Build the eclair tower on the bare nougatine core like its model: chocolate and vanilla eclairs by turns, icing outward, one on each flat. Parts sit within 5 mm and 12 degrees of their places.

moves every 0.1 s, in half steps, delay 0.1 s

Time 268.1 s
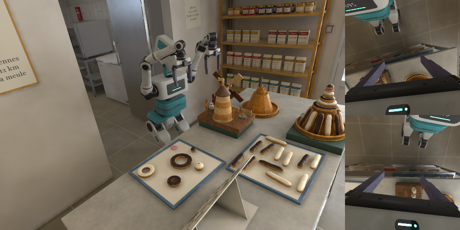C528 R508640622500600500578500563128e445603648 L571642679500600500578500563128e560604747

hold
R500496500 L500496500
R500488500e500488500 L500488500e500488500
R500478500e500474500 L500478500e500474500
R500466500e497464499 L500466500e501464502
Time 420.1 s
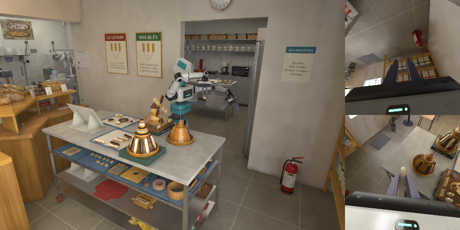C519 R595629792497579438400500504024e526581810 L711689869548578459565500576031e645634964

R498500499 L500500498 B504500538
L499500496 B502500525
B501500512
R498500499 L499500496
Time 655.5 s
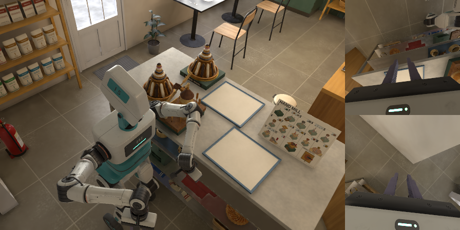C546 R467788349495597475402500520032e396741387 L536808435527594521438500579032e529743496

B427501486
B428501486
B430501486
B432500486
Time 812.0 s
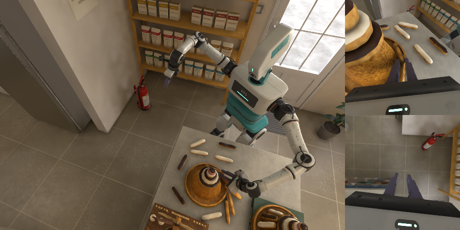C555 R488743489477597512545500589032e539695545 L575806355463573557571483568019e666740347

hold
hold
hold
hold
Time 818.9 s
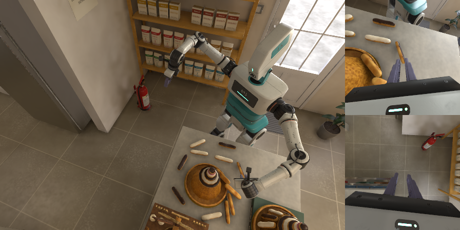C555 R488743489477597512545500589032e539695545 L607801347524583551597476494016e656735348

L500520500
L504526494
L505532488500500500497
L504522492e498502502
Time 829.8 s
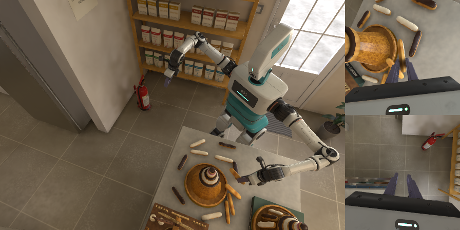C555 R488743489477597511545500589032e539695545 L603799341471593523589518541022e691736351

L598514489526524461500
L595518485520522463500
L579528486516520463500
L552536489511514473500
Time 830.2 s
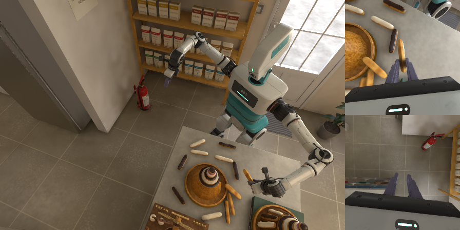C555 R488743489477597511545500589032e539695545 L622802338503591542596485525022e682734349

L528542493505508484500
L512538497
L504530500
L500524500
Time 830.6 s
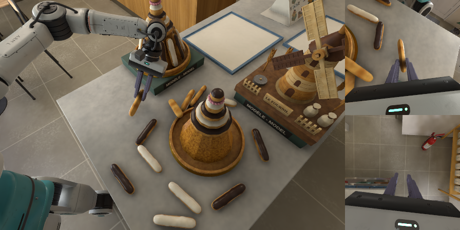C558 R502577160514597478416500446032e429529138 L459644361464588469409474532022e410570378

L503520501
L500516500
L498512501
L498510501
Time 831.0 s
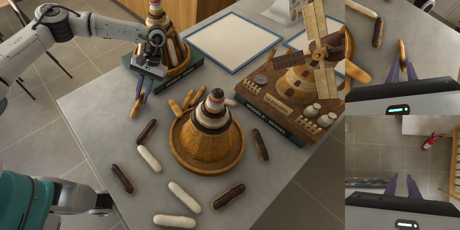C558 R502577160514597478416500446032e429529138 L459648362464588469409474532022e410571378

L498508501
L498506501
hold
hold
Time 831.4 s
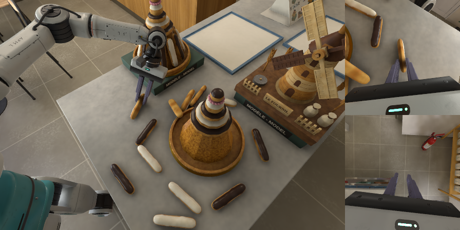C558 R502577160514597478416500446032e429529138 L459649362465588469409474532022e410572378

hold
L500500500501500502510
L500500500501500502508
hold
hold
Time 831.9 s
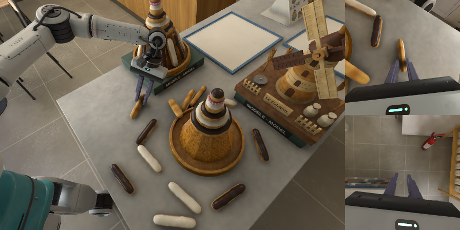C558 R502577160514597478416500446032e429529138 L459650362464588469409474531032e410572378

hold
hold
hold
hold
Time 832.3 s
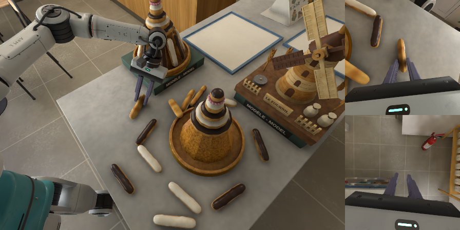C558 R502577160514597478416500446032e429529138 L459650362464588469409474531030e410572378

L500500500499500498512
L500498500
hold
hold
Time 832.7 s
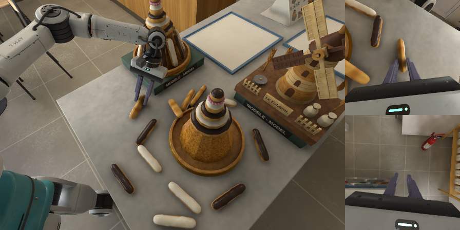C558 R502577160514597478416500446032e429529138 L459649362465588469409474531030e410572378

hold
hold
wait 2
L500486500
L500470500
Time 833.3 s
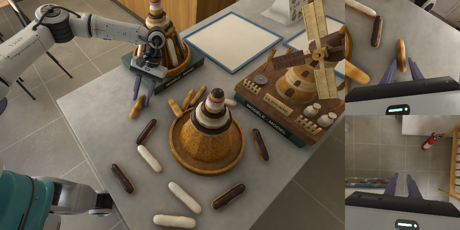C558 R502577160514597478416500446032e429529138 L459649362465588469409474531042e410571378

L500460500
L499460498503502498460
L493476490509504489460
L486492483513506477460
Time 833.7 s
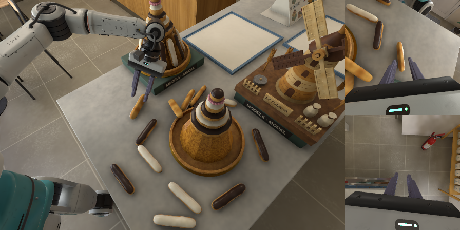C558 R502577160514597478416500446032e429529138 L459641361466589471408476532042e406569379

L481498479516508470500
L482498476518508469500
L483498475518506469474
L486500478515504471500
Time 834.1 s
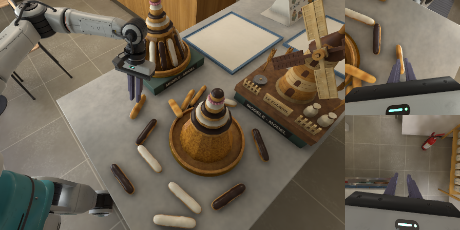C558 R502577160514597478416500446032e429529138 L455641357486598485407492535000e389571383

L491510487508502483500
L497522495
L499526498
L499522498
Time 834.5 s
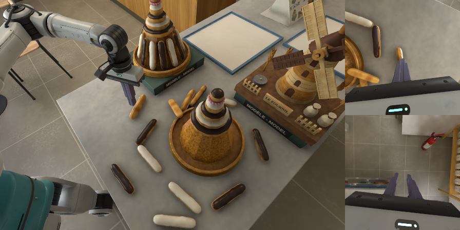C558 R502577160514597478416500446032e429529138 L453643354497599490407500536000e384573384

L500514500
L500508500
L508504497
L514502496
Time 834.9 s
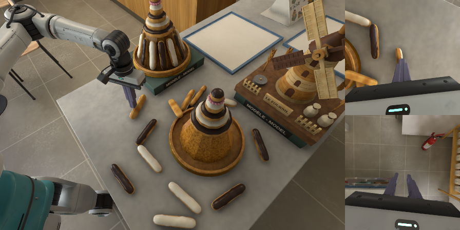C558 R502577160514597478416500446032e429529138 L453646354496599490407500536000e385573384

L516502495
L517502493
L516502492
L514502493
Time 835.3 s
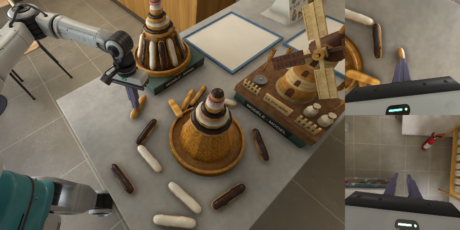C558 R502577160514597478416500446032e429529138 L457646353496599490407500536000e389572383

L516502495
L516502495
L516502492e517492496
L514502493e517490496
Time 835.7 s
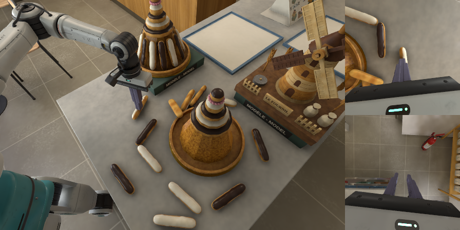C558 R502577160514597478416500446032e429529138 L460646352496599490407500536000e393571383

L516504495
L514506496
L508500497
L503492501
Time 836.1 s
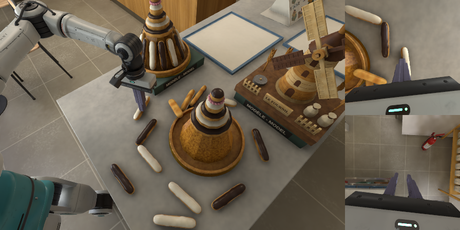C558 R502577160514597478416500446032e429529138 L463646350496599490407500536000e396570382

L503480501
L502474499
L500470500
L500470500
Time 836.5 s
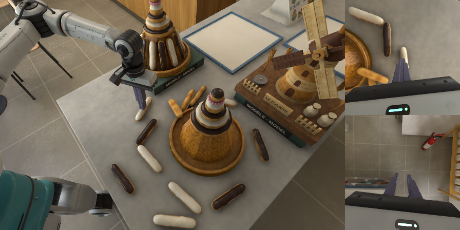C558 R502577160514597478416500446032e429529138 L464642350496599490407500536000e395569382

L500482500
L500494500
L500500500
hold
hold
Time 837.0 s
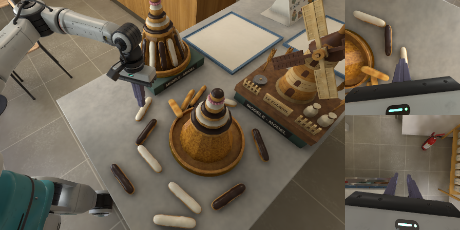C558 R502577160514597478416500446032e429529138 L464639350496599490407500536000e395569382

L500482500
L502464499501504502500
L507462493506520506500
L514474488510538512539
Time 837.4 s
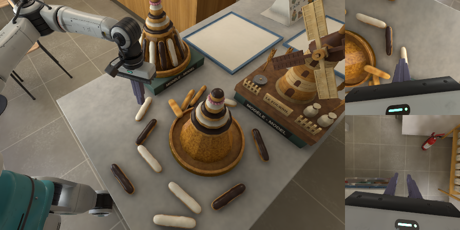C558 R502577160514597478416500446032e429529138 L464633350494600492409498542000e398567381

L523494487517554518500e582470472
L527510487522564519500e594472461
L529518490527568518500e589480458
L529522493529568515500e577484456
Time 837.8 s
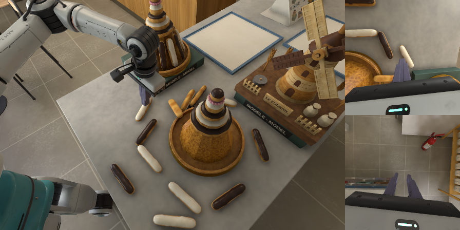C558 R502577160514597478416500446032e429529138 L470634347481597514438478575018e416562374

L526518500530568509500
L525508505532570505500
L521502506533570502500
L519498504531570499500
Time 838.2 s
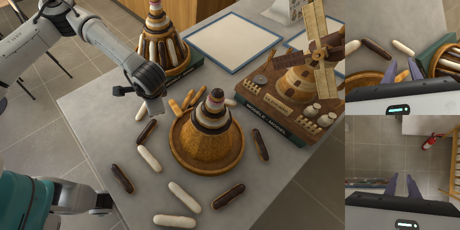C558 R502577160514597478416500446032e429529138 L475636348492589544484455588039e426560367

L521494498529570497500
L522494493528568496500
L525496491526568492500
L529500490522568490500
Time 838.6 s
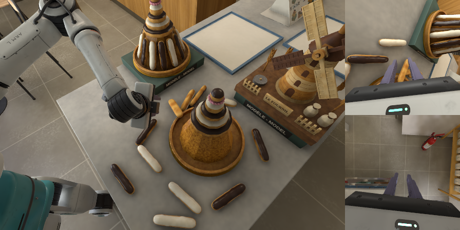C558 R502577160514597478416500446032e429529138 L480635346523577559526437573039e426559367

L533504492519562490500e478500517
L534510494517552489500e479504516
L537518497511538491500e484510513
L534522504506524494500
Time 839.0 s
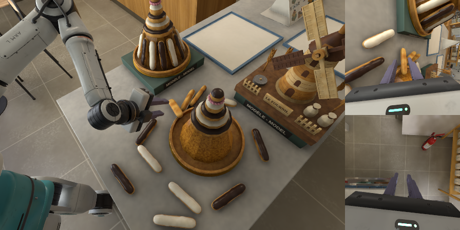C558 R502577160514597478416500446032e429529138 L487638345551568553546426550039e422560370

L521514506
L507506503
hold
hold
L500500500500500500500
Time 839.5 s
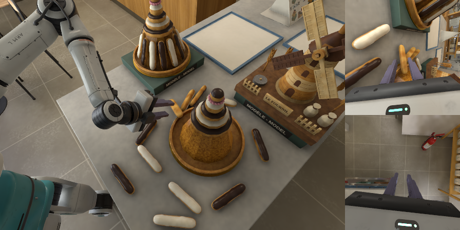C558 R502577160514597478416500446032e429529138 L490639346554566552547425547039e422561370

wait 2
L511508505
L520516508
L521520510
L520516508
